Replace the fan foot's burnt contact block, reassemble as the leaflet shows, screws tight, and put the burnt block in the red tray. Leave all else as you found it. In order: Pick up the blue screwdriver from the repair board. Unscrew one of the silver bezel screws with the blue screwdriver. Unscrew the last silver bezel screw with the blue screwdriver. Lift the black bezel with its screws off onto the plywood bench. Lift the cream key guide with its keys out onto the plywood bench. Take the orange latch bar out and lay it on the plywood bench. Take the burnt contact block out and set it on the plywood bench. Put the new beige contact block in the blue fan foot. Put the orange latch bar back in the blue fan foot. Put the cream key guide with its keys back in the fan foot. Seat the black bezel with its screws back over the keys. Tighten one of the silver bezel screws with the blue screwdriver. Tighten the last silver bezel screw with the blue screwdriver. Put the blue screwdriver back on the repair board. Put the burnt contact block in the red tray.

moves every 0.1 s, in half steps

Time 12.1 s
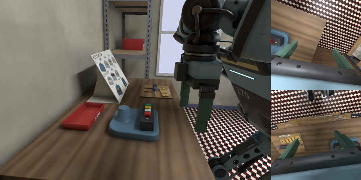C518 R574540453499600500499500400110e578501529 L536549338499600500500500400110e598513295

hold
R500494500e488514496 L500494500e494510498
R502482500e472530489 L500480500e488518498
R500466500500500502500e465530481 L500464500e484516500
R500452500e469518477 L500452500500500502500e482506504
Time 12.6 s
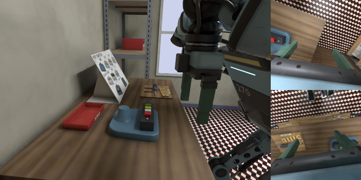C518 R574534453498600499499499400110e574505527 L537542338499600500500500400110e596516295

R500444500e475506473 L500444500e482498508
R500452500e483498478 L502452500e486490510
R500466500e490494484 L500464500e490486508
R500464500e494486486 L500462500e496474506
R500462500e500474492 L500462500e500464504
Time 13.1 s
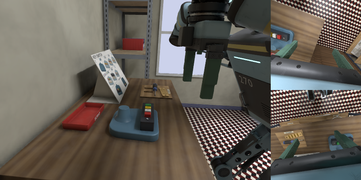C518 R574521453498600500499500400110e570504521 L537530338498600500500500400110e593512297

R500468500e506468500 L500470500e504462504
R498480500e506472506 L498484500500500498500e504468500
R498496500500500498500 L498498500
hold
L500502500
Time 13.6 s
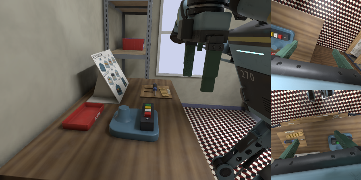C518 R574519453499600500499500400110e571500522 L536528338499600500500500400110e593506298

hold
hold
B501501499
L500498500 B505506497
B512514493
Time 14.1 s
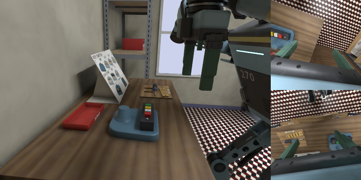C518 R573518453499600499499499400110e570499521 L535527338499600500500500400110e592506297

B518522489
B523527486
B526530485
B527531485
B525529485
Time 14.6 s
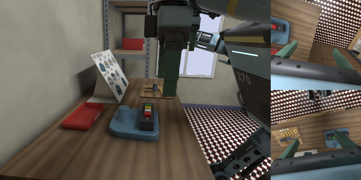C518 R561518442499600500493500400110e563499512 L517527329499600500494500400110e573506286

B522525487
B517519490
B510512494
hold
hold
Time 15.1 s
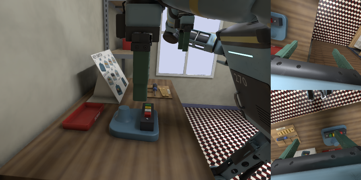C518 R555518437499600500491500400110e558499506 L508528325499600500492500400110e561506280

hold
hold
hold
hold
hold
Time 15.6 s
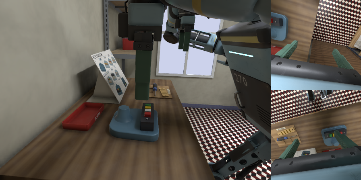C518 R555518437499600500491500400110e558499506 L508527325499600500492500400110e562506281

hold
hold
R496510516500524500460e525478531
R495520534500550500460e552456561
R495526548500568500460e570444570
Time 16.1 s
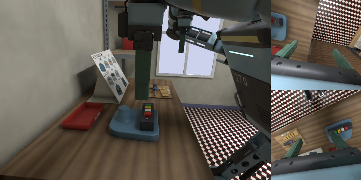C518 R554521442499600500467500406080e563495512 L508527325499600500492500400110e562506281

R493528554500578500471e570458566
R491530556498582500500e557486554
R489530556498582500500e545508547
R489532556500582500500e539516541
R492532558500582500500e543516541
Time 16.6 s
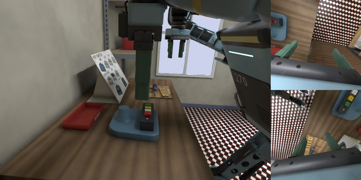C518 R552530457499600500410499456058e578491527 L508527325499600500492500400110e562506281

R491530556500582500500e543516539
R491532556500582500500e541518535
R491532556502582500500
R491532556502582500500
R491532556500582500500
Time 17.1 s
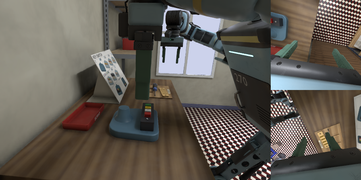C518 R549539473499600500405499531058e589497536 L508527325499600500492500400110e562506281

R489532556500582500500
R489532556500582500500e539514521
R491532556500582500500
R491530556502584500500
R491530556502582500500
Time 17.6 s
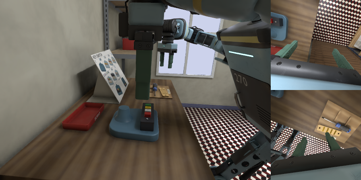C518 R546547488500600500455500589058e599502543 L508527325499600500492500400110e562506281

R491532556500582500500
R491532556500582500500
R489532556502582500500
R489532556502582500500
R491532556500582500500
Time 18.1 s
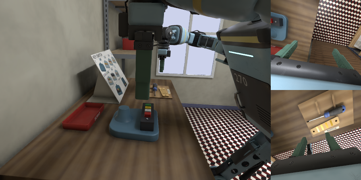C518 R543556504500600500530500595058e607508546 L508527325499600500492500400110e562506281

R492532558500582500500
R492530558502582500500
R491532556502582500500
R489532556502582500500
R491532554500582500500e512504504
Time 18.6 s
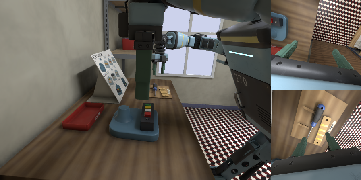C518 R541565519500600500589500547058e612513548 L508527325499600500492500400110e562506281

R491532554500582500500e510502504
R491532552502580500500e506504502
R493536542502564500500
R495540532500544500500
R498540518500522500500
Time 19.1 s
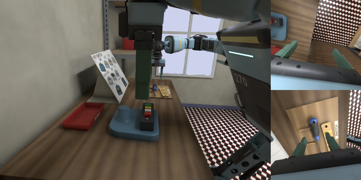C518 R539575531500600500600500490058e614514548 L508527325499600500492500400110e561506281

R498536506500508500500
R500520500
hold
hold
hold
R496502486500498500484
